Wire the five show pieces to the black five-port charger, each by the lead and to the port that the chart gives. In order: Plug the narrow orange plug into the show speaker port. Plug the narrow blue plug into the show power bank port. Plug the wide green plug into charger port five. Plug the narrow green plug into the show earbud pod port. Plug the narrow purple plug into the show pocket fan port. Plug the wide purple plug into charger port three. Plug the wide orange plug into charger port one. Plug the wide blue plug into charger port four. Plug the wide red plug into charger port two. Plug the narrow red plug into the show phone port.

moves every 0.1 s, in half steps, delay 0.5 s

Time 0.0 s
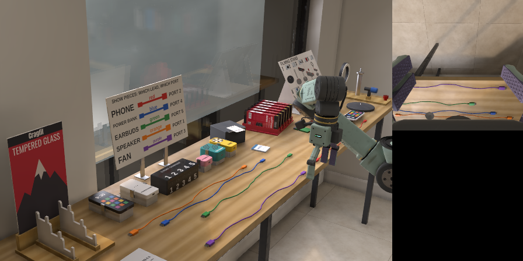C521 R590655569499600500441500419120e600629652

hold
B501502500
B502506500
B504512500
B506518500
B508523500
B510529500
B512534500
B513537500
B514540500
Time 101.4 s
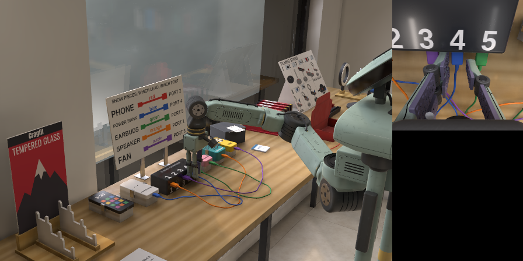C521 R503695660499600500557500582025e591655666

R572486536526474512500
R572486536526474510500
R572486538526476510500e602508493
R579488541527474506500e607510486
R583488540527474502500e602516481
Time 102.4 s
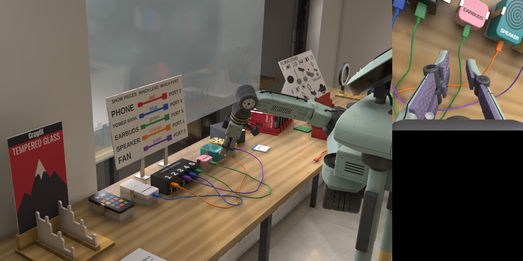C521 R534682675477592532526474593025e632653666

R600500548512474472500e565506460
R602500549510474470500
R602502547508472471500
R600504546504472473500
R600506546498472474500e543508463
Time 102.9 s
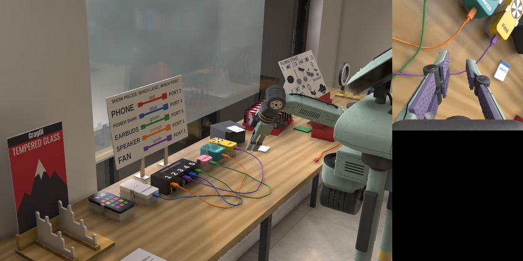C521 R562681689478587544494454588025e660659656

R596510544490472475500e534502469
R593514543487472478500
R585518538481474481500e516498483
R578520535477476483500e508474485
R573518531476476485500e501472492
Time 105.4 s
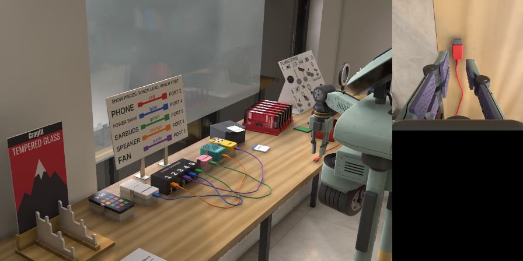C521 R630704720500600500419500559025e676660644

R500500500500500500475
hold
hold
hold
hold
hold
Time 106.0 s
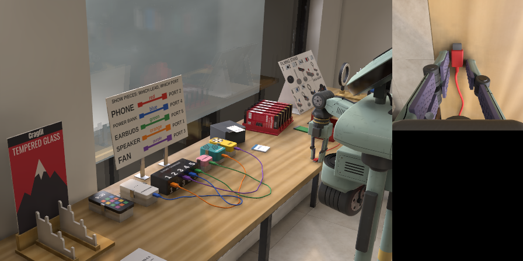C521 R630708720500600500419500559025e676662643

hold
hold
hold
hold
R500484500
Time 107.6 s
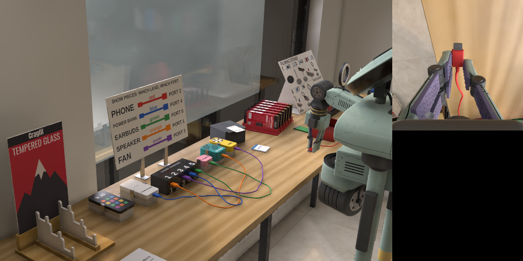C521 R619692709498598517430486570016e681654635

R427480428517526520500e496474488
R422484427509526523500e486472500
R415492432500526524500e475492534
R406498441494526527500e461508560
R400502450490524528500e449498564
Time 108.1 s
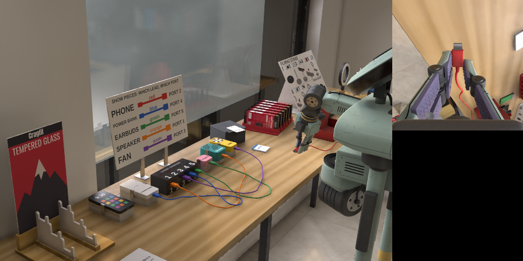C521 R602685691494591541450462578016e685648627

R396502453488524528500e440500570
R396498457486524528500e432508573
R395500457486524526500e425504570
R395502459483524525500e414510572
R395502457483524521500e407502565
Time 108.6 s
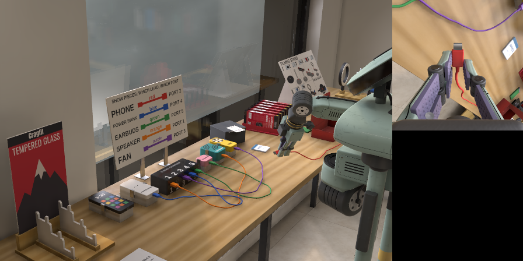C521 R579683675485588544479453586016e677645636

R396504457480526517500e396506562
R399504458479526511500e385506556
R401508458477526506500e381492540
R401510458476528500500e372496533
R407510461475528494500e369508528
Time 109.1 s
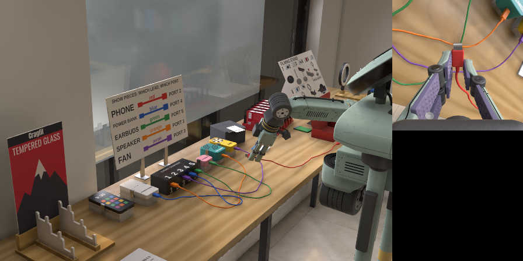C521 R552684663474589537509464593016e655646654

R414510464474526490500
R418512464476524487500
R418512464478524487500
R416512464478526487500
R420516467480524487500
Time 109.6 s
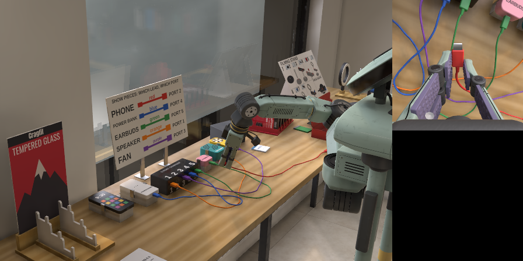C521 R526686652480595523533485593016e622646665

R434532479486518490500e419512484
R450548493491512493500e442520490
R470548504495506497500e471522498
R485534506
R495518505
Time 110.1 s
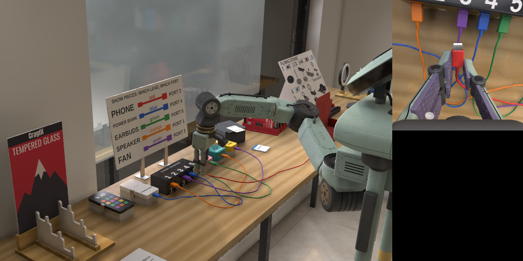C521 R504689643496600504553498585016e592646663

hold
hold
hold
R495500505
R487500510
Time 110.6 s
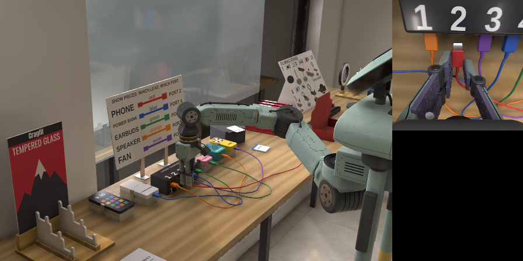C521 R496698642501600500558500582016e583650662

R484500513
R485500510
R487500510
R487500510
R485500510
R484500513
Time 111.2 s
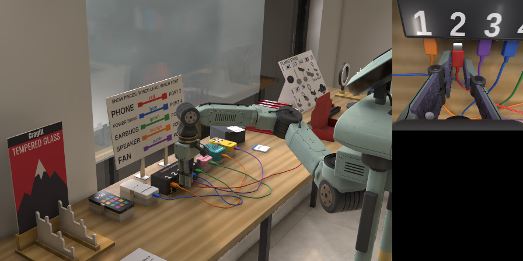C521 R495699644500600500558500582016e582651661

hold
hold
R495500505
R498500502
R500500502
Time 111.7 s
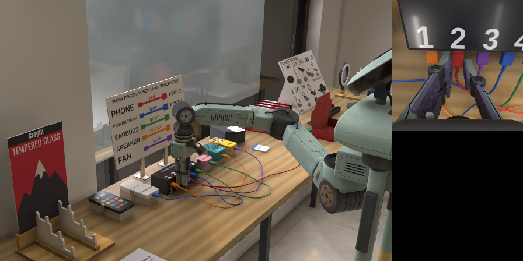C521 R493699645502600499557500582016e579652661

R502500500
R502500500
hold
hold
R502500500500500500510
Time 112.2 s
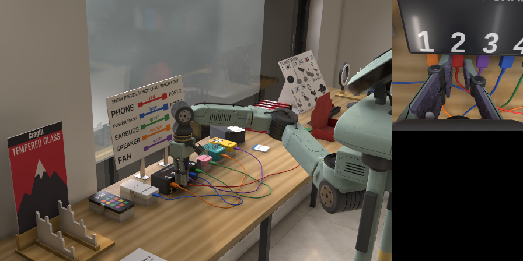C521 R492699646501600500557500582016e579652661

R502500500500500500509
hold
hold
hold
hold
R502482498
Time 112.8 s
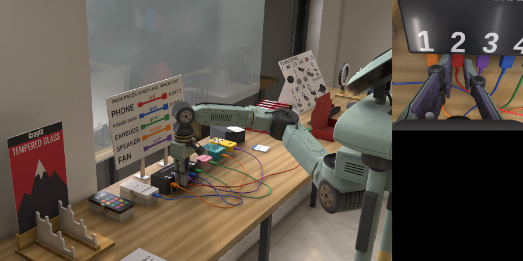C521 R492699646500600500557500582018e580652661

R506464499e507476495
R517448504505506503500
R528444514507512507500
R546458523512518514500
R560476534515524518500
R566486539515526520500
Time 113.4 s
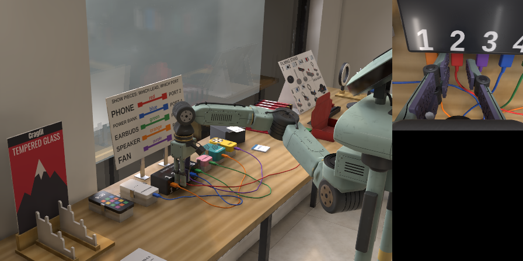C521 R492698646500600500557500582025e580652661

R567486541515528522500e598510520
R567486541516528524500e597518516
R567486541514528524500e604514509
R569488540511526523500e601506499
R573488544509528521500e604508493
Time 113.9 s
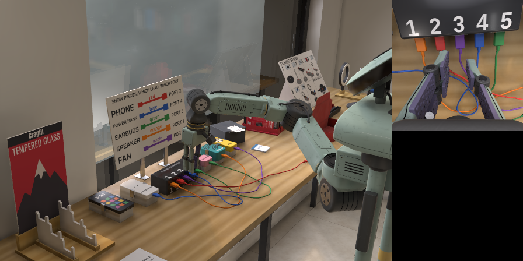C521 R503686651490599511569499572025e599644663

R580490547507532519500e603510487
R582492548505532518500
R586494550502534514500
R591496551499534510500
R591498551499534506500e578510470
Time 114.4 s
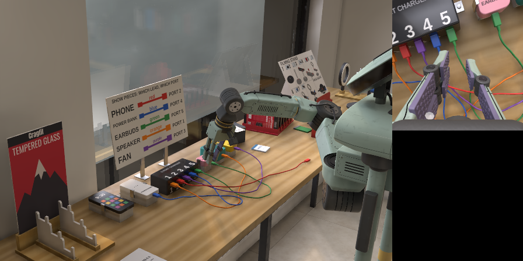C521 R521683662473592528584508553025e626647665

R591500551497536505500e572506467
R591500551497536505500e566508466
R588500550497536505500e558510467
R591500551496536503500e557498461
R593502551494536503500e556494457
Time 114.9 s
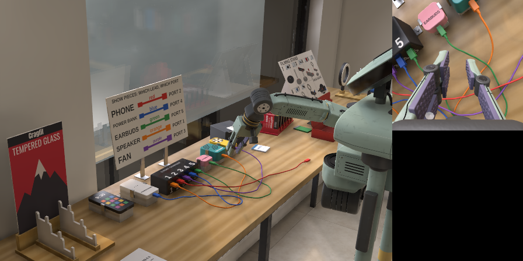C521 R544681675471587539594520526025e650652659

R590506549490534503500e549502462
R588510548486534504500e540512470
R586512548482534505500e531514477
R581514544478532503500e522514485
R575516539476530502500e513506490
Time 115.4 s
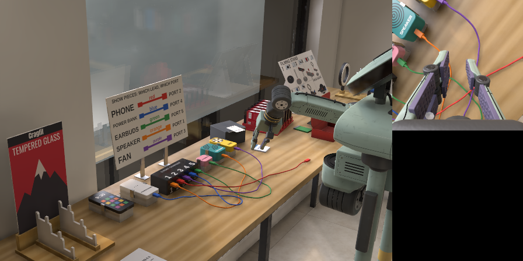C521 R568681689481588544597524494025e667653649

R572518538474528500500
R568518536473526498500
R568518536473526498500
R568518536473528496500e492488503
R568518534473528496500e488478504
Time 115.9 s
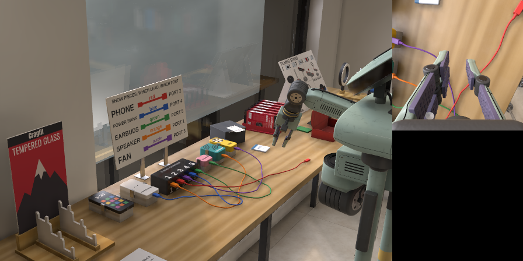C521 R590684701489593534589524462025e675657643

R557522530479524495500e487488508
R548530525483520494500e489488506
R529534516489512496500e494482499
R513530508495506497500e498490498
R504518501e502500498
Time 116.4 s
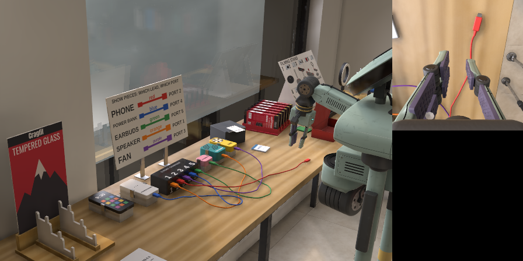C521 R607688709495599514578512439025e674657644

hold
R500500500
hold
R500502500
R500512500
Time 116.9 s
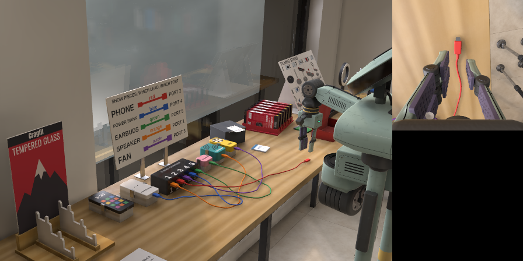C521 R617696715500600500568500427025e672654645

R500526500
R500540500500502500500
R500546500
R500538500
R500528500
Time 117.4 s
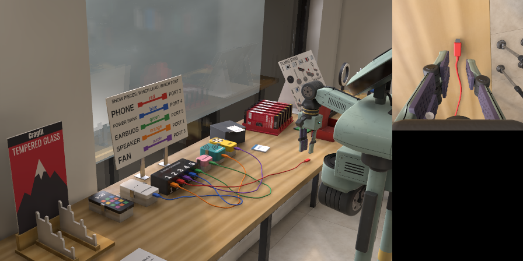C521 R617697715500600500568500427025e672654645

R500516500e504502497
hold
hold
R500500500500500500475
hold
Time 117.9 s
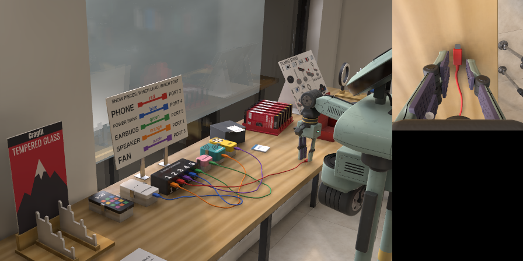C521 R617707715500600500567500426025e674659645

hold
hold
hold
hold
hold
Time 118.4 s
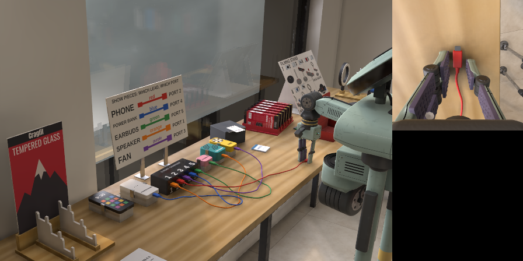C521 R617708715500600500567500426020e674659645

hold
hold
hold
R500482500
R498462498
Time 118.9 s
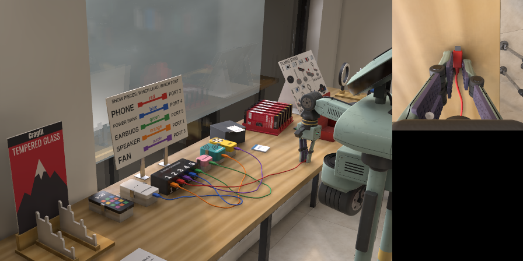C521 R617708715500600500567500426012e674659645

R486444488505496503500
R470440476509490505500
R445448458515482506500e509474480
R422464441521474507500e515482478
R411474432523472507500e513490482
R411476430525472506500e508494489
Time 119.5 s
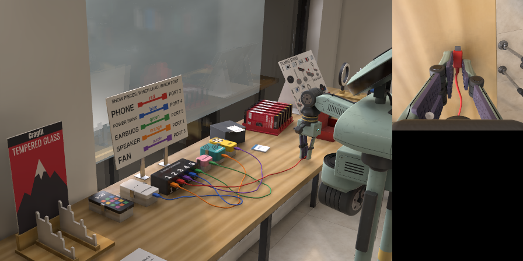C521 R616701714499600502568502427012e673656645

R411476432525472506500e503492493
R411476432525472506500e498490498
R409478431525470504500e487486506
R409480431523470503500e478482513
R408484429518472501500e465478523
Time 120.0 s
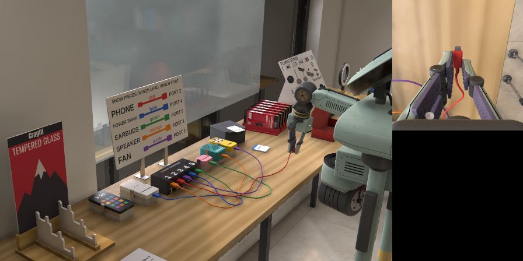C521 R599691701493598518580516443012e676652640

R408486429514472502500e458476529
R408490429510470501500e448496544
R408492429506470501500e436510556
R408496429502470500500
R410498428500470500500
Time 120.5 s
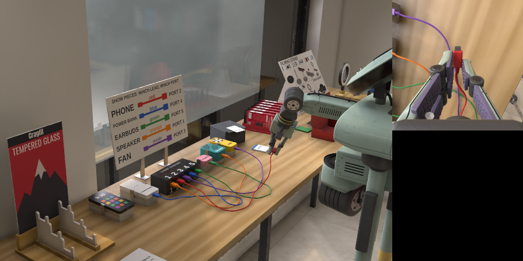C521 R574685681483591538592529473012e672647642

R408500427498470500500e416502547
R410500428498470502500e408516548
R410500428498470502500
R408500427500470502500
R408500427500470502500
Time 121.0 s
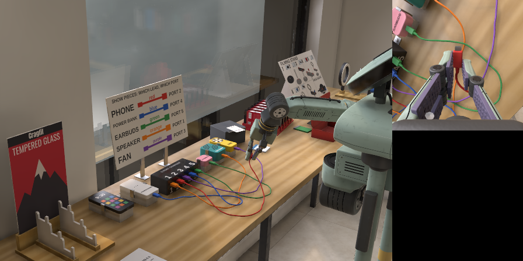C521 R549683662473589537596530500012e654645654

R410500428500470502500e400504519
R410502426500470500500e388518519
R408504427502470498500
R408504429501472492500
R410504426500472488500e370502485
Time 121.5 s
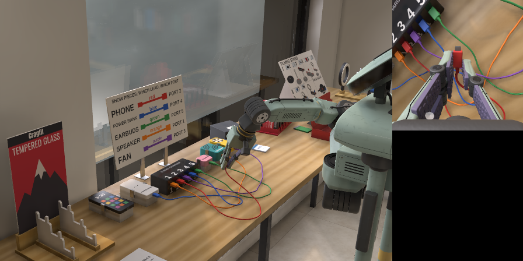C521 R526683643463589528592530525012e629645664

R410506426500472484500e363516476
R413510430499472480500
R414512428498472476500
R414510428498472474500
R412510428496472472500e380500425
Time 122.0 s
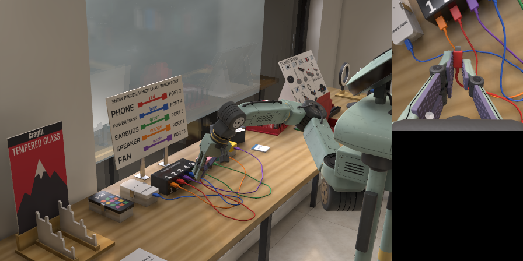C521 R504684625462591519585526547012e604646665

R415510430494472475500e389504418
R414512428494472475500e395502404
R418516435493474479500e407508403
R428530454494478485500e425520418
R446546478497486490500e449530445
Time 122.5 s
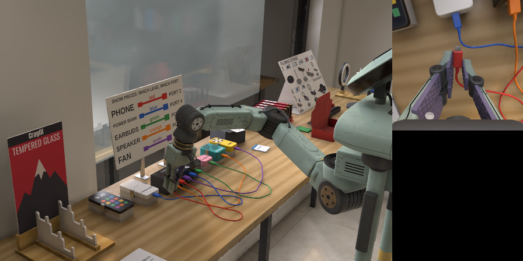C521 R479687604482598508572508568012e562648649

R467548497497494496500e474526476
R482538505
R493520505
hold
hold
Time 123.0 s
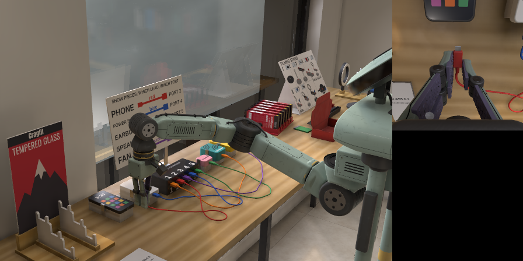C521 R460694590500600501557499582012e540652627

hold
R495500507
R490498512
R486500512
R486500512
R487500510
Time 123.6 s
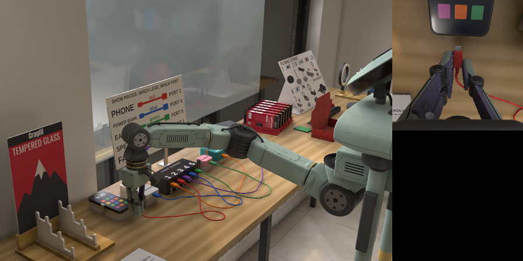C521 R457699591500600500557500582012e539655626

R489500510
R487500510502500502500
R484500513
hold
hold
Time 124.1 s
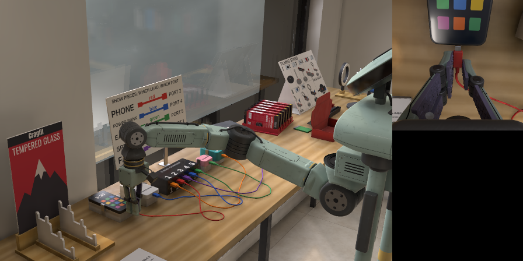C521 R454699593500600500556500583012e537655624

hold
R495500507
R497500505
R500500502
R502500500
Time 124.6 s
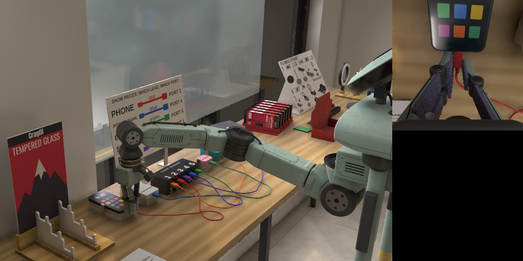C521 R453699594501600500556499583012e536656622

hold
hold
R502498502500500500512
hold
hold
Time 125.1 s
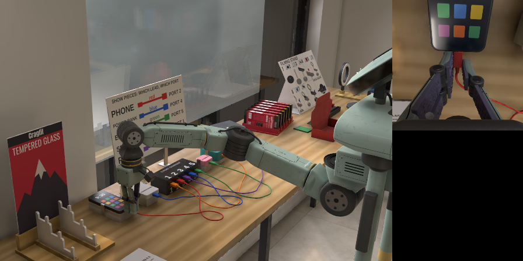C521 R453699594500600500556500583012e536656623

hold
hold
hold
R502482498
R506462497500500500504
